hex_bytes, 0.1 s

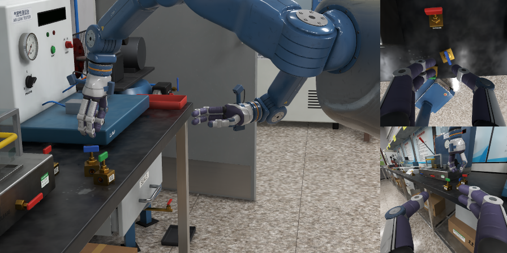R 32 441 1650, -83 0 -55, -55 0 83, 58, tips 0 -38 146, 12 37 147, -12 37 147. L -256 433 1560, -18 98 4, 31 1 95, 30, tips 0 24 145, 12 -23 147, -12 -23 146. Camera 561, 0 27 96, 100 2 0

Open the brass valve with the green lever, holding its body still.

8008008008008008008A48008008008008008008008008007C77E87F47EB7E4990C1B800800800800800800800800800
